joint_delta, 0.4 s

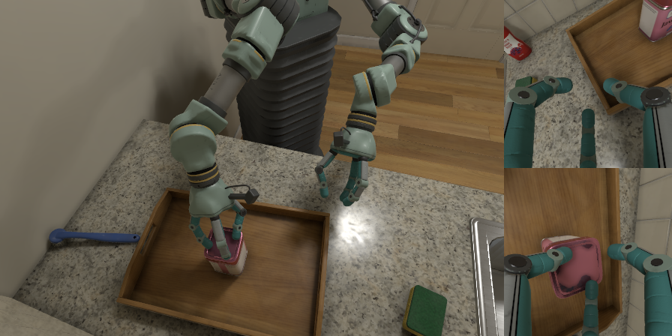R joints 110 -2 123 81 82 59 149, 637 -480 146, 52 -10 -85, 25 -93 26, 52, tips 0 -30 145, 30 18 146, -29 23 146. L joints 76 -4 -71 64 -143 59 -79, 665 -211 161, 52 -60 -61, -69 -72 11, 44, tips 0 30 147, 26 -15 146, -27 -15 147. Torso joints 433. Camera 877 -477 730, -54 19 -82, 44 89 -8

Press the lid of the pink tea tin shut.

R466505501489525493492507t500488504i501500501m498494501 L501492501481508495489499t500501500i501500500m500500500 T499
